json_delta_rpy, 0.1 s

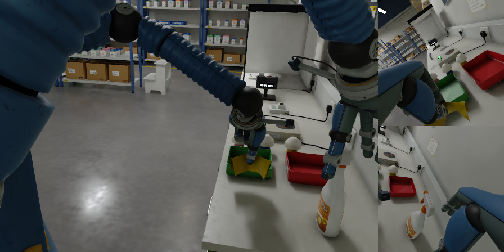R 802 -253 278, 0 0 -100, 100 0 0, 154, tips 26 -17 196, 37 167 199, 7 168 200, -22 168 194. L 841 111 123, 13 13 -98, -70 -69 -18, 0, tips 26 -59 199, 30 -84 201, 11 -72 101, -19 -69 90. Camera 103 -598 626, 52 77 -37, 83 -55 2

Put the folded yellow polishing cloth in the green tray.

{"right": {"position": {"x": -0.3, "y": -0.4, "z": 0.1}}, "left": {"position": {"x": 6.5, "y": 6.9, "z": -4.0}, "rotation": {"roll": -1.5, "pitch": 1.7, "yaw": 0.0}}}
